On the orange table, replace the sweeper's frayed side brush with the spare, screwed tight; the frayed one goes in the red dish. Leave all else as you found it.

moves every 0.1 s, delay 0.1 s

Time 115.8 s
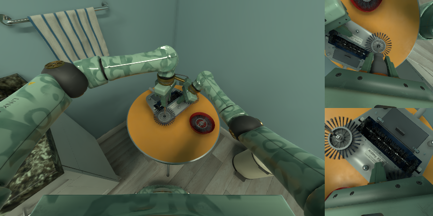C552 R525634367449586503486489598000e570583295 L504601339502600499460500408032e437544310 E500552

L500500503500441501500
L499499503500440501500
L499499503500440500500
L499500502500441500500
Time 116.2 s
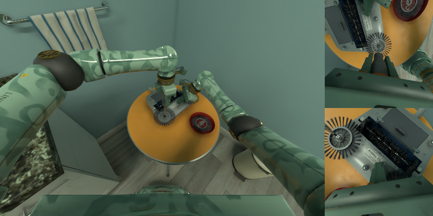C552 R525634367449586503486489598000e570583295 L504601340502600501542500409032e438538310 E500552

L498500501500441500500
L498500501500440500500
L498500501500440500500
L497500501500441500500
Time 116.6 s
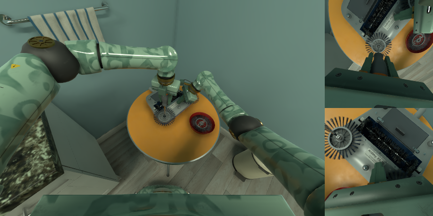C552 R525634367449586503486489598000e570583295 L504601341501600502596500473032e439531310 E500552

L497499500500441500500
L498499500500441500500
L499500499500443500500
L499500499500455500500
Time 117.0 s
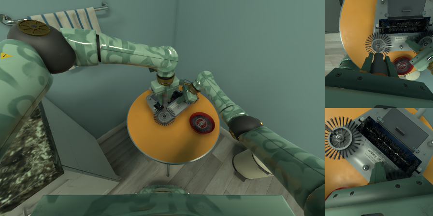C552 R525634367449586503486489598000e570583295 L503601341499600502589500545032e441524309 E500552

L499500500500470500500
L499500500499486500500
hold
L500500501500499500500
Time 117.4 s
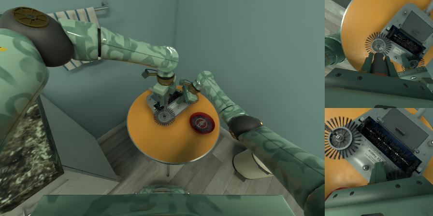C552 R525634367449586503486489598000e570583295 L502601340498600502551499586032e443520308 E500552

L500500501
hold
hold
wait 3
L500502500
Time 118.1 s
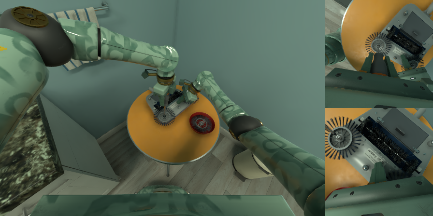C552 R525634367449586503486489598000e570583295 L502601340498600501549500587032e443520308 E500552

L500504500
L501507500
L501508500500503500500
L500505501500515500500
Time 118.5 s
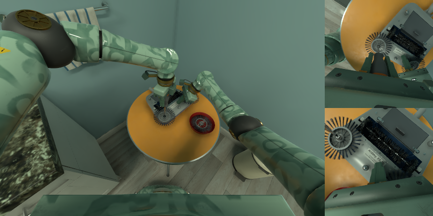C552 R525634367449586503486489598000e570583295 L502603340498600501550500587032e444521308 E500552

L500504502500528500500
L500504502500535500500
L501501502500534500500
L500501501500523500500
